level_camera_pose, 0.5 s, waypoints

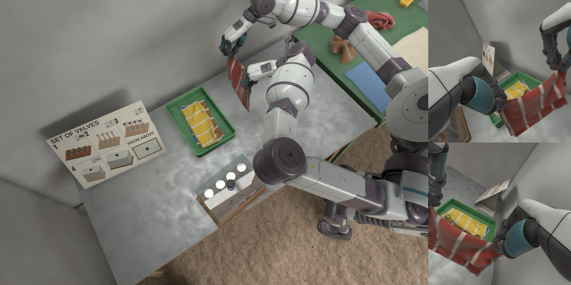R 12 995 898, -18 98 -10, -88 -20 -44, 0, tips 19 48 154, 30 63 155, 6 63 155. L 88 993 733, -27 95 14, 94 24 23, 0, tips 22 -48 154, 31 -64 155, 6 -63 154. Base. Camera 1268, -6 91 42, 100 6 0
R503749475482598490412480456000t500500500i500500500m500500500 L522748433473595514594524523000t500500500i500500500m500500500 B500500500

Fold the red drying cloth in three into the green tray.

R497746470481598490413479455000t506533486i498480491m501489494 L517746430471595512593525525000t504467486i497523490m500507496
